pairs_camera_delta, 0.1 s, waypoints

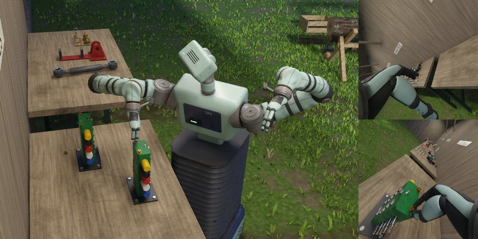R -174 81 1672, -5 86 50, 8 50 -86, 2, tips 12 30 105, 14 50 106, 6 38 58. L 314 25 1478, -18 96 22, 42 -13 90, 81, tips 13 11 103, 20 -88 105, 5 -90 105. Base. Camera 1157, 4 -86 -51

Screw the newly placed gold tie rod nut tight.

R: position x=+0 y=-1 z=+0 grip=-2 thumb thumb_x=+1 thumb_y=+0 thumb_z=+0 index index_x=-1 index_y=+1 index_z=+0 middle middle_x=+0 middle_y=+0 middle_z=-1 | L: position x=-1 y=-1 z=+0 rotation rx=+0.0 ry=-0.4 rz=+0.4 thumb thumb_x=+0 thumb_y=+0 thumb_z=+0 index index_x=+0 index_y=-2 index_z=-1 middle middle_x=+0 middle_y=+0 middle_z=+0 | base forward=+0 left=-1 turn_left=+0.1
